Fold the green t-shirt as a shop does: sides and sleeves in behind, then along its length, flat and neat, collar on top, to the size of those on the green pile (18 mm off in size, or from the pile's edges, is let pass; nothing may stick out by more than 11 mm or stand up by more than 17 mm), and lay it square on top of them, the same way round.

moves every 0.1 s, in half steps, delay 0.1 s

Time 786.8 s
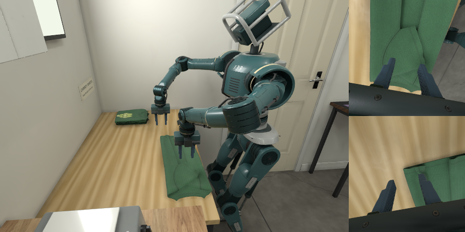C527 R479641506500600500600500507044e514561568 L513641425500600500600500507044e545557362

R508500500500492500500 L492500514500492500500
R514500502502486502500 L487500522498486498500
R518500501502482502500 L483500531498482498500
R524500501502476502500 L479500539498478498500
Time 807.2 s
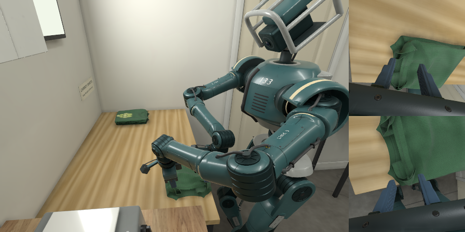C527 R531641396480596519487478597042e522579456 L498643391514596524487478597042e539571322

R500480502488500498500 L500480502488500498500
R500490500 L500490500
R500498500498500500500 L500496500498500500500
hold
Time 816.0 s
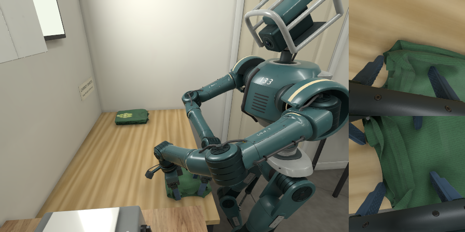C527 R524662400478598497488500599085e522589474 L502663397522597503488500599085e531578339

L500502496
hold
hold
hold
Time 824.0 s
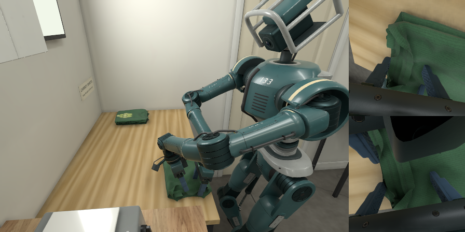C527 R524662400478598498487499599085e522589473 L511660399534592479487526596061e527577351

L502500492
L502500492
L502502492
L502502492
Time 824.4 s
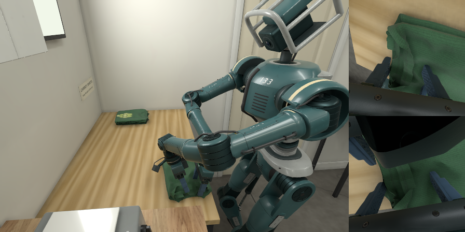C527 R524662400478598498487499599085e522589473 L512660397534592479487526596061e527577350

L504500492
L504500492
L502500492
L502500492
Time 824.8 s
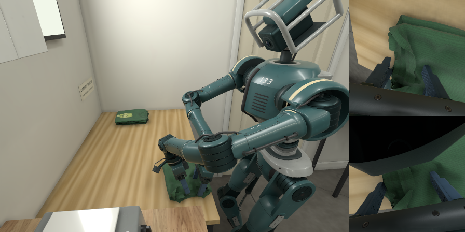C527 R524662400478598498487500599085e522589473 L512660396534592479487526596061e528577348

L502500494
hold
hold
L498502496
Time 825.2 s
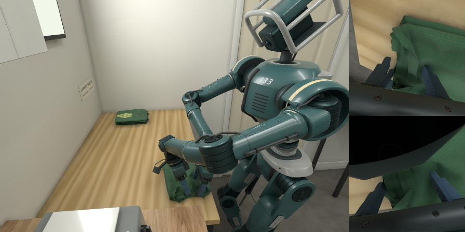C527 R524662400478598498487500599085e522589473 L513660395534592479487526596061e528576347

L498502494
L498502492
L500502492
L498500490
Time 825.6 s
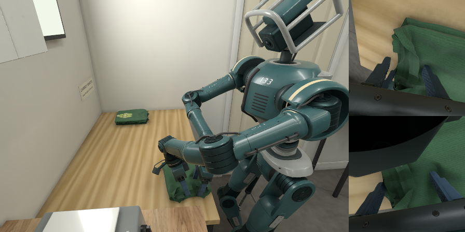C527 R524662400478598498487500599085e522589473 L512660394534592479487526596061e528576347

L498500490
L498502492
L498502492
L498502492
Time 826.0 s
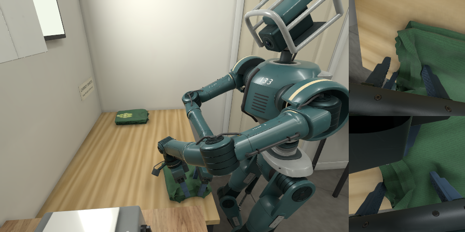C527 R524662400478598498487500599085e522589473 L512660392534592479487526596061e529576345

L498500492
hold
hold
hold
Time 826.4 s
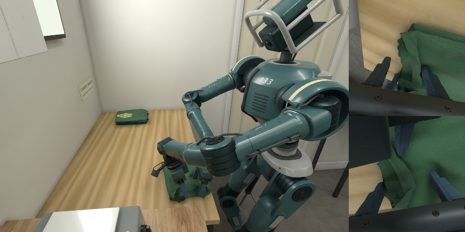C527 R524662400478598498487500599085e522589473 L511660391534592479487526596061e529576344

L500502500
hold
hold
hold
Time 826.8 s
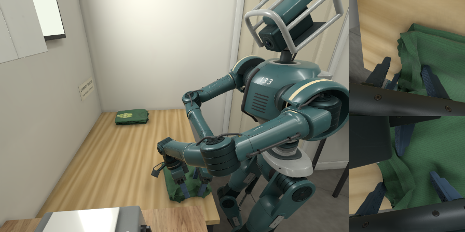C527 R524662400478598498487500599085e522589473 L512660391534592479487526596061e529576344

hold
hold
L500498496
L500496492
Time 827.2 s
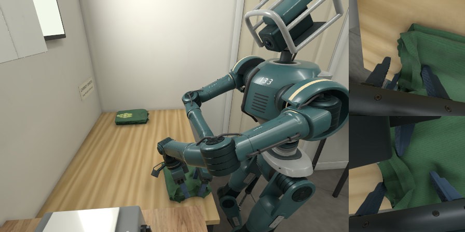C527 R524662400478598498487500599085e522589473 L512660391534592479487526596061e529576344

L502494490
L502494490
L500492490
L500492492
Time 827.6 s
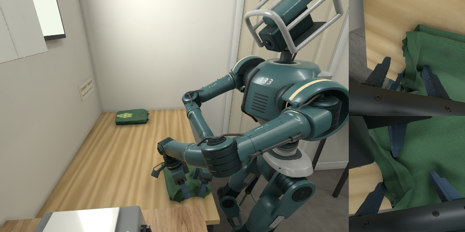C527 R524662400478598498487500599085e522589473 L512659389534592479487527596061e529575343

L502494490
L502494488
L502494488
L502496488
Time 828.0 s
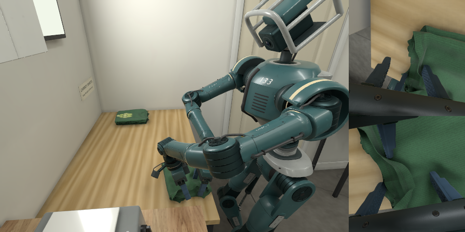C527 R524662400478598498487500599085e522589473 L512657386534592479487526596061e530574340

L502500488
L502500488
L502500488
L502502488
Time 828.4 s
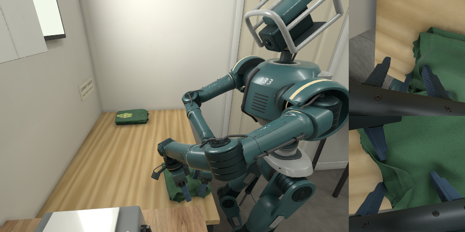C527 R524662400478598498487500599085e522589473 L512657384534592479487526596061e531573338

L502502486
L502502486
L500502486
L500502488
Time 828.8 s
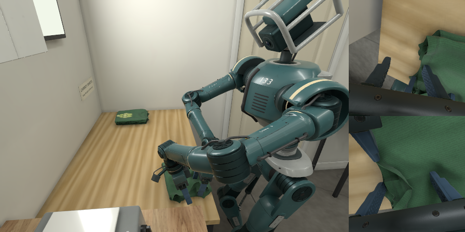C527 R524662400478598498487500599085e522589473 L513657381534592479487526596061e531573336

L502502490
L502502492
L500500494
hold
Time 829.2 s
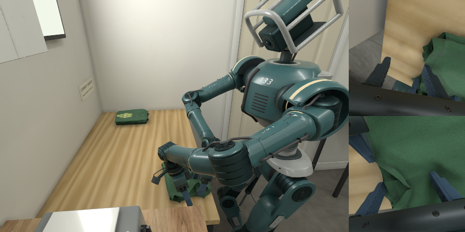C527 R524662400478598498487500599085e522589473 L513657379534592479487526596061e532573334

hold
hold
R500500500 L498500500502500500500
R500496498 L498498502
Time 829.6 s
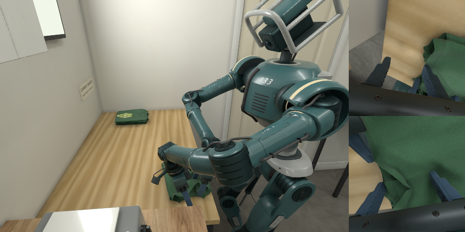C527 R524662400478598498487500599085e522589473 L513657379534592479487526596061e532573334

R500494496 L496496502502500502500
R500492494500500500496 L496494502502500502500
R502494490 L494492500504500502500
R502498486498500500493 L494490502506500502500
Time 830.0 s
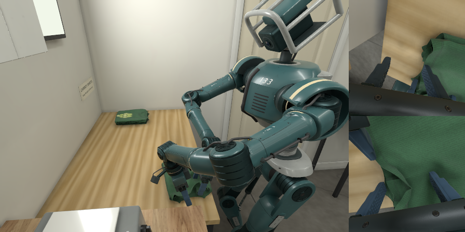C527 R524660399479598498487500599081e522589473 L512656379533592481487524596061e532573333

R499498484 L492488502506500502500
R499498484 L492488502506500504500
R502500486 L492488502506500504500
R502500488500500502495 L492488502506500504500
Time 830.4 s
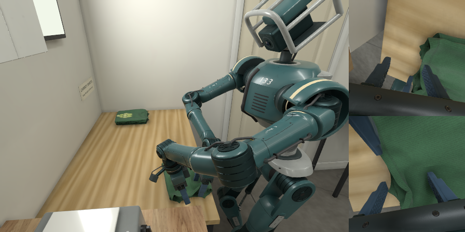C527 R524660396479598497487500599076e522589470 L511654380531594485487520597061e533571331

R500498488 L492488504506502502500
R500498486500500500496 L492490504506502502500
R500496486 L492490502504500504500
R502496488500500500496 L492488502504500504500
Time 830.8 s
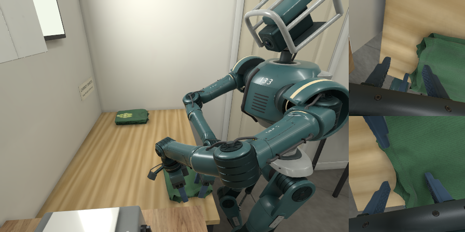C527 R524660393478598497488500599067e523589467 L509651380529595489487515598061e534570330

R502494488 L492488502506500502500
R502494488500500500497 L492488502506500502500
R500496488 L492488502506500504500
R500498488500500500497 L492488504506500504500
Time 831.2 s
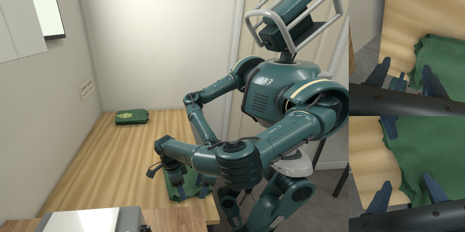C527 R525658390478598497488500599060e523588465 L507649381527596493487511599061e535569328

R502500486 L492488504506500502500
R502500486500500500497 L492488502506500502500
R502500486 L492488502506500504500
R502500486 L492490502506500504500
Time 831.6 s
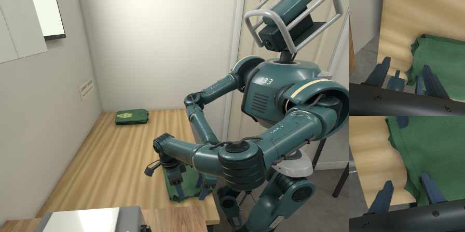C527 R525658387478598497488500599054e524588462 L505646382525597498487506599061e535568327

R502502486 L492490502504500502500
R502502486500500500495 L494490502504500502500
R504502486 L494490502504502502500
R502502486 L496492502504502502500
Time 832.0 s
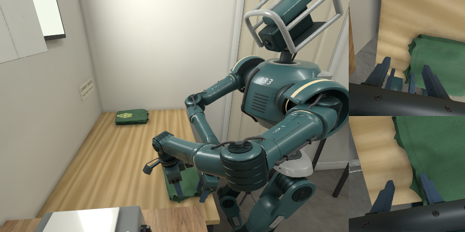C527 R525658384478598497487500599049e525589459 L504644382523597501487502599061e536567325

R502502490 L496496502504500502500
R502500492 L498498502
L500498500
hold
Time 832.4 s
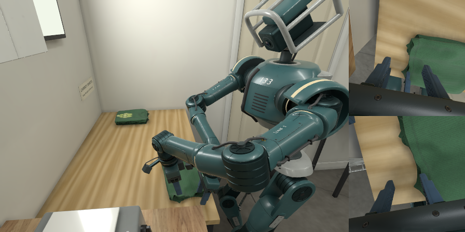C527 R526659382478598497487500599049e526589457 L503643382523597503487500599061e537567325

hold
hold
R502490500
R504480500
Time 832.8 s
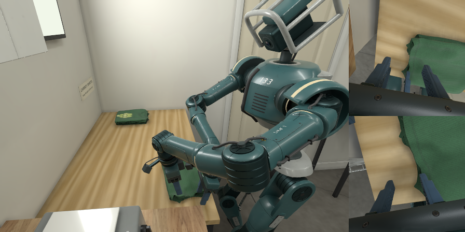C527 R526658382478598497487500599049e526589457 L503643382523597503487500599061e537567324

R506470502500500498500
R508460504500498498503
R506452506502498498500
R506448508502500496500e490484508
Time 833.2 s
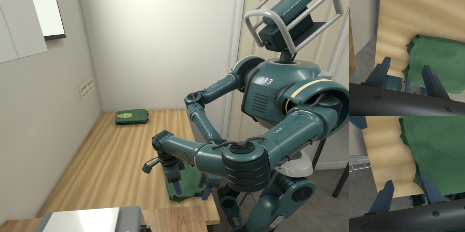C527 R527651383479598497487500599052e524586457 L503643382523597503487500599061e537567324

R502448514
R499452524500500496503 L498500500
R495454540500500496500 L496496504500506502500
R494456554502500496500 L496494508502512502503
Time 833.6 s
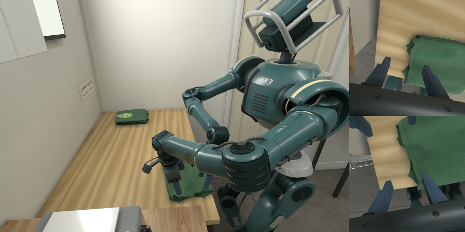C527 R527640387482598497487500599055e521582461 L503643382522597503488500599061e537567324

R492458564502500496500 L494490512502518502500
R490464570502498496504 L492490514502524504500
R488470572502498496500 L493492518502528504500
R488474572500500496500 L497496522502530504504
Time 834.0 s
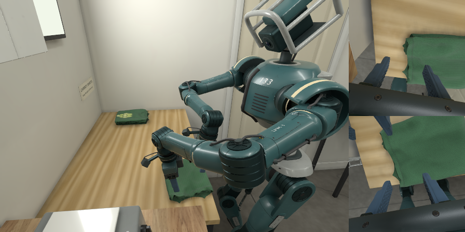C527 R525631401484599498486500599059e517577474 L502641385521598501503498600064e535566326

R488478566500500496500 L503500524502532504500
R488484562502500494503 L509504526502532506503
R484486561e506496562 L511508526504532506500
R482486559502500496500 L515510528504532504503
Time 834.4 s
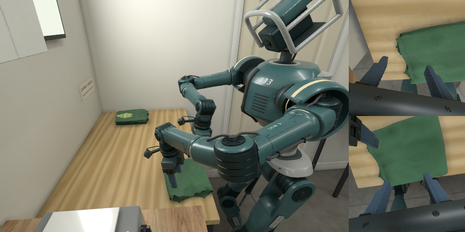C527 R522627416488599498486500599062e517574489 L503641390517599499527497596071e533566330

R478488559502500496500 L517510527502530504500
R476488559502500496503 L517512527502530504500
R472488559502498496500 L517512525502532504500e492498514
R470488559500498496500 L517514523504532504505
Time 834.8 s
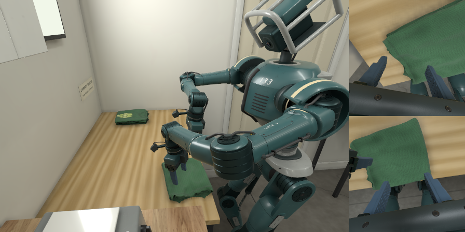C527 R517624428490600499485500599065e519572503 L506643396514599497549496587074e532567333

R468490557500500496500 L513512522504530506500
R464490557502500496504 L513514520502532504500
R460490559502500496500 L511516520502532504500
R460492559502500496500 L509518518504530504505
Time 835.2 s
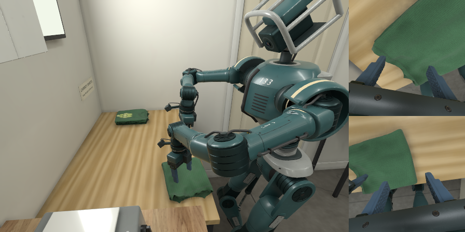C527 R510622441493600499484500599069e523570515 L509646401510599496568496573079e531568335

R456492557502500496500 L509520518504530506500
R456494557500500496503 L509522516502532506500
R452494560500500496500 L507524516502532504500
R452496558 L507526516502532504505
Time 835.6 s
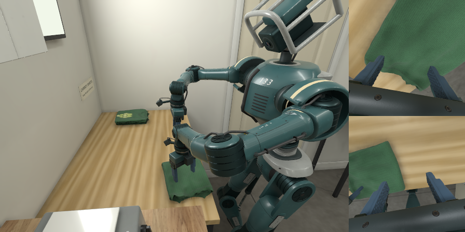C527 R500620454496600499484500599072e528568524 L511651405505600497584497555084e530570338

R452496554502498498500 L507528516504532504500
R456498549502498496500 L506528512504530504500
R459498541 L504526510502528504500
R465498535500500498503 L504524510502526504503
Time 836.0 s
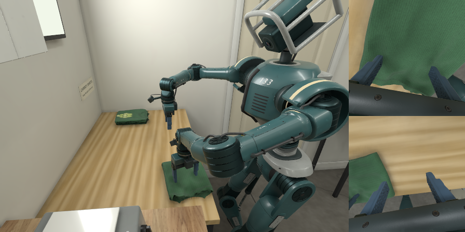C527 R490620465499600500483500599072e531566529 L512657408502600499594498534089e529573340

R475500527 L504518508502522504500
R483500519 L502512502502514504500
R490500508502500500500
L500502500500502500500
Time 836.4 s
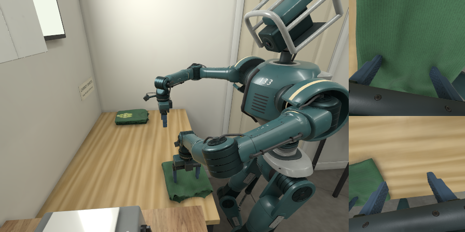C527 R485619470500600500483500599075e532566530 L513660409499600500598501520092e529575341

R500500500
hold
hold
hold
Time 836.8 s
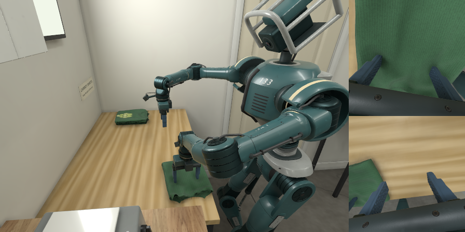C527 R485619470500600500483500599075e532566530 L513660409500600500598500520092e529575341

hold
L498502500
L498504500
L500504500
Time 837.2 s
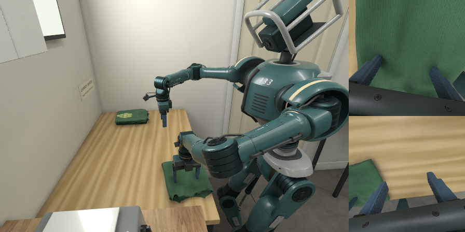C527 R485619470500600500483500599075e532566530 L513661409500600500598500520092e529575341

L500504500
L500506500
L500506500
L500504500
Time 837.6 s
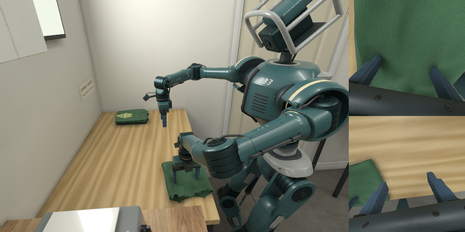C527 R485619470500600500483500599075e532566530 L513662409500600500598500520092e529575342

L500504500
L500506500
hold
L502504500
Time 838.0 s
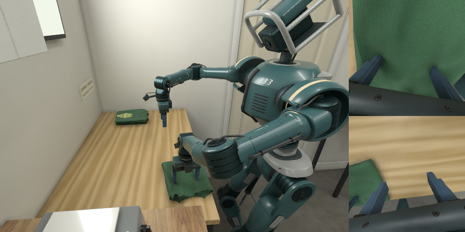C527 R485619470500600500483500599075e532566530 L513662409500600500598500520092e529576342

hold
L500504500
hold
hold
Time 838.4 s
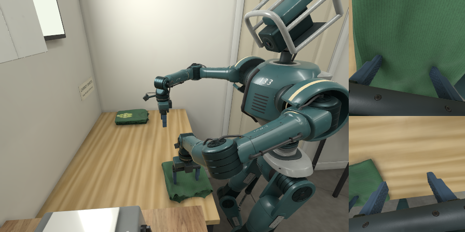C527 R485619470500600500483500599075e532566530 L513663409500600500598501520092e529576342

L500502498500500500504
L500504498
L500504500500500500504
hold
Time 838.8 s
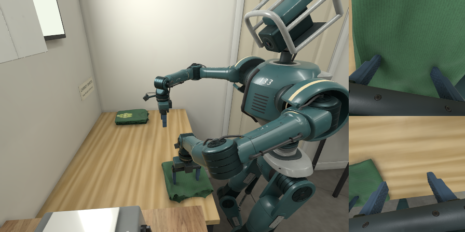C527 R485619470500600500483500599075e532566530 L513663409499600500598501520099e530576342

hold
L500504500500498500500
L500504500500496500500
L498504498500494498500
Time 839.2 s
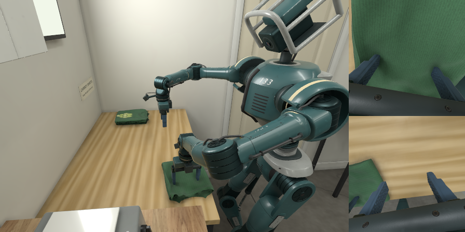C527 R485619470500600500483500599075e532566530 L513663409499600500598501521099e530576342

L498504498500492498500
L496504498500488500500
L496504498500486500500
L496504498500484500500
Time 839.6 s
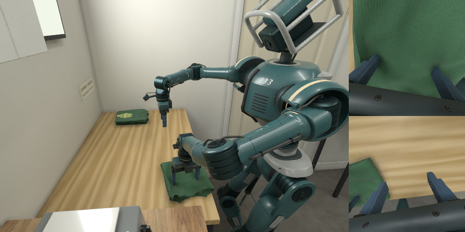C527 R485619470500600500483500599075e532566530 L512663409500600500596500528099e530577342

L496504496500484500500
L496504496498482500500
L498504496498480500500
L498504496500480500500
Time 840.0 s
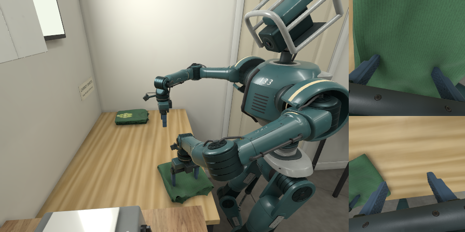C527 R485619470500600500483500599075e532566530 L511663409500600500592501538099e530577342

L498504494500480500500
L498504494500480500500
L498504496500480498500
L500504496500480498500
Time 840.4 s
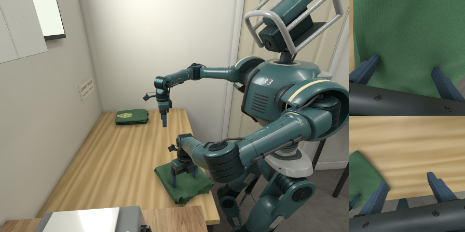C527 R485619470500600500483500599075e532566530 L511663408500600500586500551099e530578341

L500504496500480500500
L500504494500480500500
L502504494498480500500
L502506494498480500500
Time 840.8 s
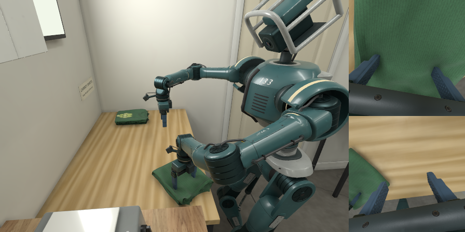C527 R485619470500600500483500599075e532566530 L511663407500600500578500562099e531579340

L502504494500480500500
L504504494500480498500
L506504492500480498500
L506504492500478500500
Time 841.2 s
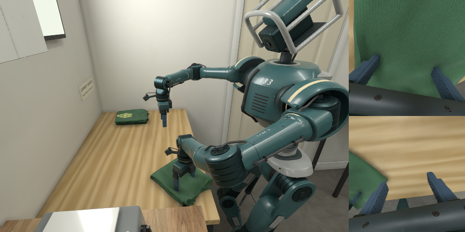C527 R485619470500600500483500599075e532566530 L512663407500600500569500572099e531579339

L506506492500480500500
L508504492500480500500
L508504492500480498500
L508506492500480498500
